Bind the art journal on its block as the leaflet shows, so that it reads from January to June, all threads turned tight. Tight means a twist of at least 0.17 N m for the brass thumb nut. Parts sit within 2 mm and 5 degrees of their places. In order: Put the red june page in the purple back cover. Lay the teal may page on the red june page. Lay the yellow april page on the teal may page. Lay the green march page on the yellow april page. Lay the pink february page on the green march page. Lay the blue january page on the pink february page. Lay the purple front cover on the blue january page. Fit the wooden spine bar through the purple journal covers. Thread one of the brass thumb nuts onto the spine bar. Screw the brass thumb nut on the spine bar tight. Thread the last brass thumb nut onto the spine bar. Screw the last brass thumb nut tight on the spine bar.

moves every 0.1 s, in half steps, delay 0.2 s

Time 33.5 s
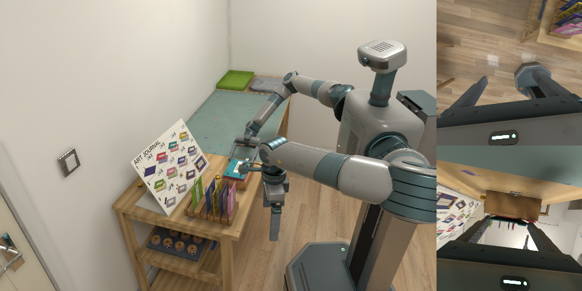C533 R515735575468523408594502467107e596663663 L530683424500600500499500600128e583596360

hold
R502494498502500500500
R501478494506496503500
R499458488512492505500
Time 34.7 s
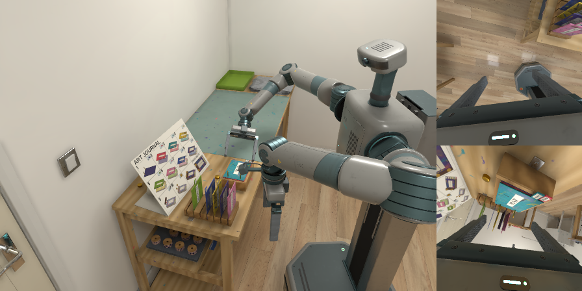C533 R513721565482546413598519490128e590650663 L529683424500600500499500600128e583596360

R483468440535470517500
R481470438535470517500e416436447
R481470438537472517500e413434436
R481472438537472517500e416430431
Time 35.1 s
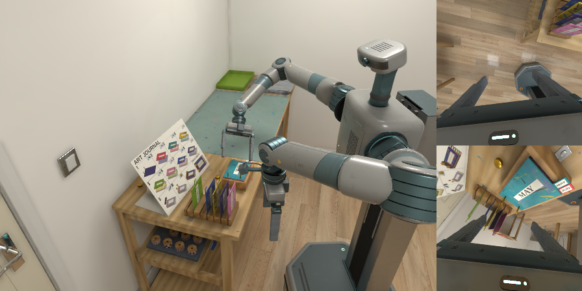C533 R510715555491562422595528512128e577640656 L530683424500600500499500600128e583596360

R481472438535472517500e417422421
R479474440535470517500e421430417
R477474440535470517500e423442413
R477476440537470517500
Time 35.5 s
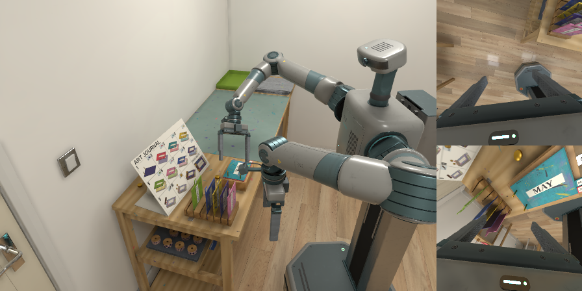C533 R506711545497577436588532535128e563627645 L530683424500600500499500600128e583596360

R477478438535472517500
R477478438535470517500
R477480438535470517500
R475478438535470517500
